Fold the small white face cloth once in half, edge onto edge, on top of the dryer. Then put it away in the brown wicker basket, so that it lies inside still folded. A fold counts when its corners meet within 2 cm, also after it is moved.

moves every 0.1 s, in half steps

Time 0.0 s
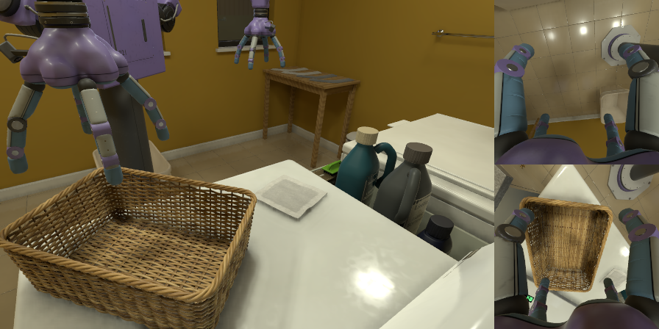C529 R441550356500600500582500557195t500390679i609500679m500609679r391500679 L518550583500600500464500407196t500610679i610500679m500390679r390500679

Rt500501500i498500500m500498500r502500500
Rt500506501i495500500m500491502r509500502
Rt500532508m500480505r520500505
Rt500532508i494500501m500480505r520500505
Rt500529505i493500501m500480504r520500504
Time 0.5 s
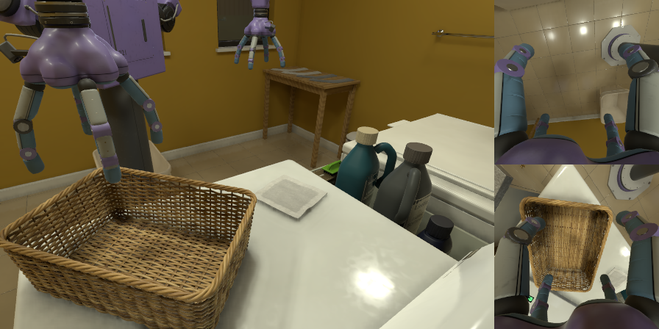C529 R441550356500600500582500557157t500416686i604500679m500593683r407500683 L518550583500600500464500407196t500610679i610500679m500390679r390500679

Rt500516500i493500500m500480502r520500502
Rt500510499i494500500m500479501r521500501
Rt500509498i494500500m500480500r520500500
Rt500510498i493500500m500483499r520500499
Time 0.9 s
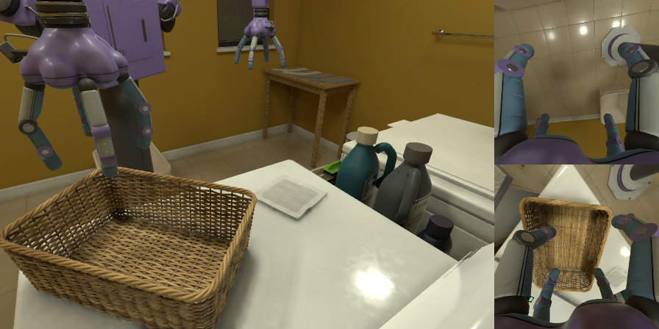C529 R441550356500600500582500557114t500434686i595500680m500568685r432500685 L518550583500600500464500407196t500610679i610500679m500390679r390500679

Rt500511497i493500500m500487498r520500498
Rt500512496i494500500m500491498r520500497
Rt500511495i494500499m500493497r519500496
Rm500494497r519500495
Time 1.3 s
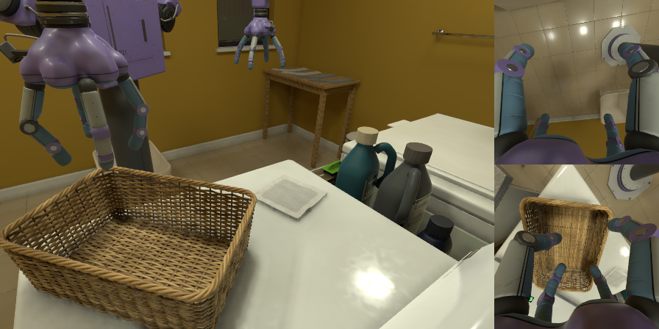C529 R441550356500600500582500557085t500450681i587500680m500554683r456500682 L518550583500600500464500407196t500610679i610500679m500390679r390500679

Rm500494497r519500494
R502500500m500495498r518500493
R510500500503504497500m500497498r518500492
R520498500508506491500r517500491
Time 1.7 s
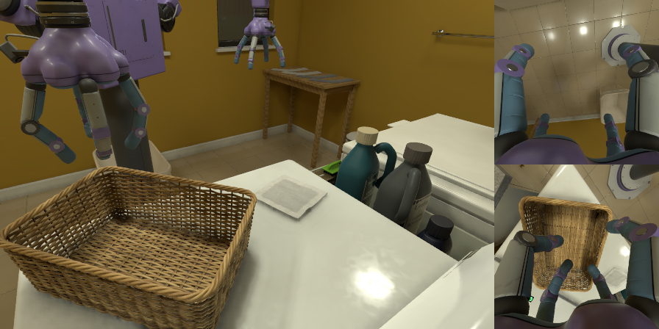C529 R441550356500600500583500556076t500453679i584500679m500548680r476500675 L518550583500600500464500407196t500610679i610500679m500390679r390500679

R532498503514512485500r516500490
R544500505519516478500r516500489
R550500505524516474500r515500488
R550500505526516473500r514500488
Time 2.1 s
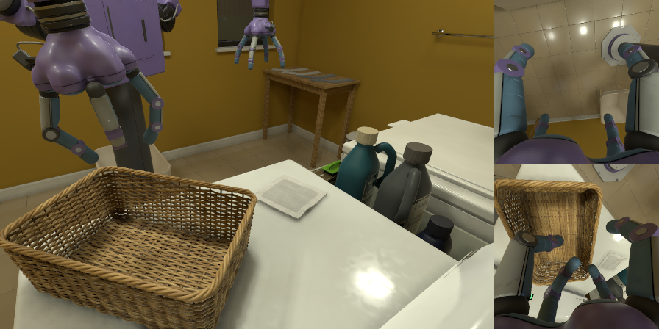C529 R449549357513599511586484548075t500453679i584500679m500547679r496500663 L518550583500600500464500407196t500610679i610500679m500390679r390500679

R548500504524516473500r513500487
R546502506524516473500r512500486
R546502506526514473500r511500486
R544502503527514471500r510500485
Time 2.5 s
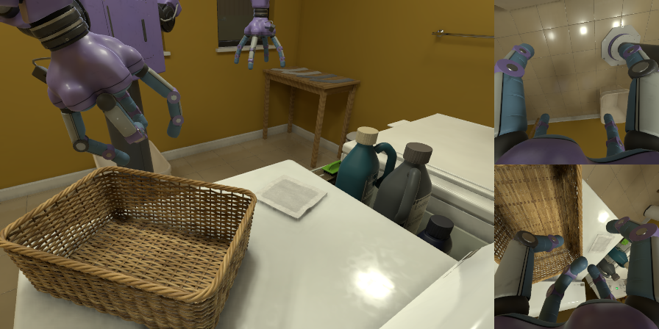C529 R460549359532591525586460533075t500453679i584500679m500547679r512500647 L518550583500600500464500407196t500610679i610500679m500390679r390500679

R542502505525514471500r509500485
R540500505525516471500r508500485
R540500505524516473500r507500484
R538500502524516473500r505500487
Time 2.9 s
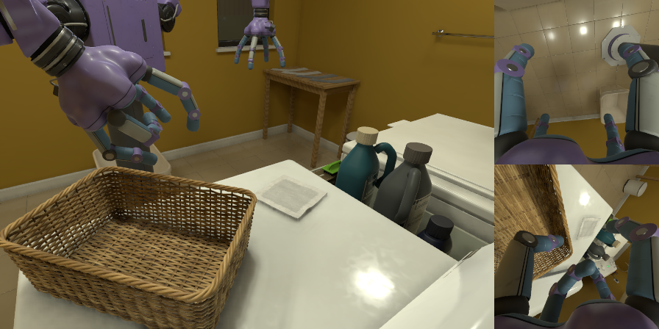C529 R470549360555575537577438513075t500453679i584500679m500547679r524500626 L518550583500600500464500407196t500610679i610500679m500390679r390500679

R536502504525516471500r502500490
R536502504523516470500r500500492
R536502504522518472500
R536500506522518472500
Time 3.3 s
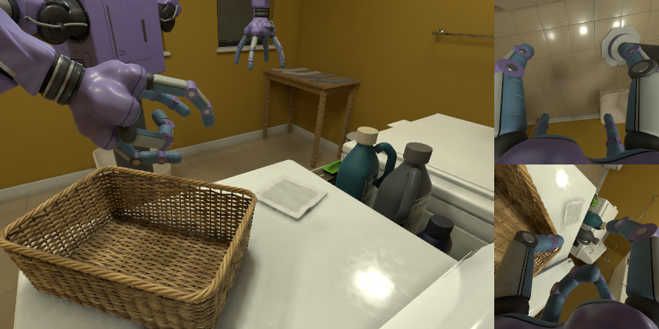C529 R478548361570558541565425495075t500453679i584500679m500547679r526500615 L518550583500600500464500407196t500610679i610500679m500390679r390500679

R535500508522520472500
R535502508522520474500
R537500510522522474500
R536500512522524476500
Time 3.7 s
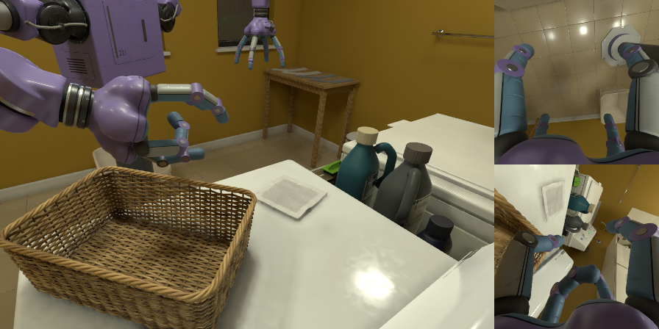C529 R486547363586535536546416471075t500453679i584500679m500547679r525500614 L518550583500600500464500407196t500610679i610500679m500390679r390500679

R534500512523526478500
R532500513523526480500
R530502515523526480500
R528502514524528483500
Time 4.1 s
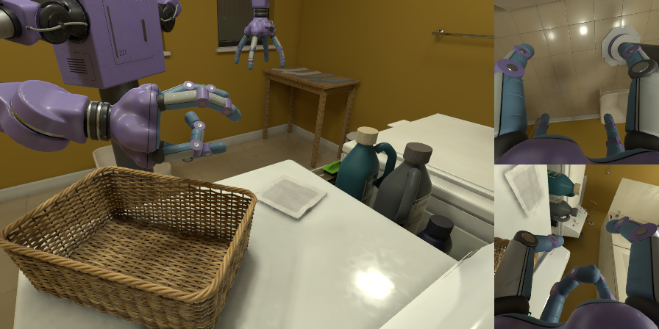C529 R493547365595519526529417453075t500453679i584500679m500547679r525500614 L518550583500600500464500407196t500610679i610500679m500390679r390500679

R526504514523530487500
R523504515523530489500
R521504517524530491500
R519504516524530493500
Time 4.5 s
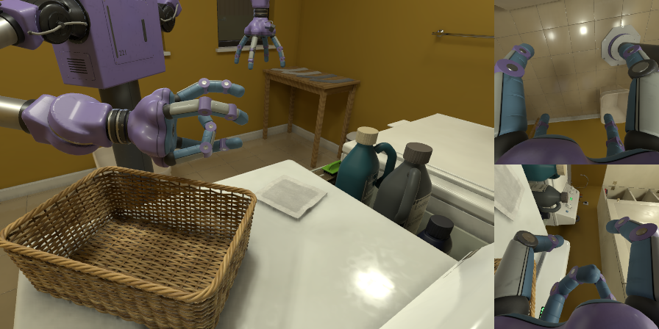C529 R498547367599507507510425435075t500453679i584500679m500547679r525500614 L518550583500600500464500407196t500610679i610500679m500390679r390500679

R517504516524530495500
R515508514525530497500
R515510514527530500500
R515512514526530504500
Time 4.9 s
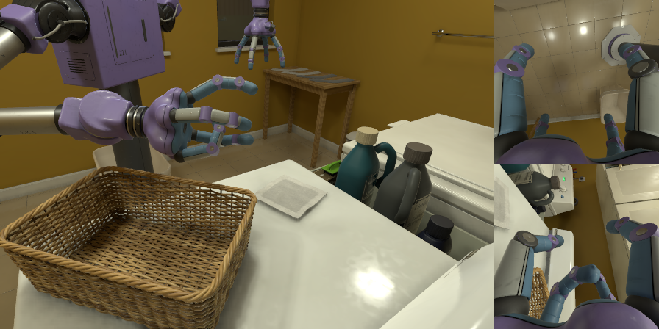C529 R502549369599505484490440421075t500453679i584500679m500547679r525500614 L518550583500600500464500407196t500610679i610500679m500390679r390500679

R514514513525528505500
R514518513525528507500
R515522514527526510500
R517524516528524512500
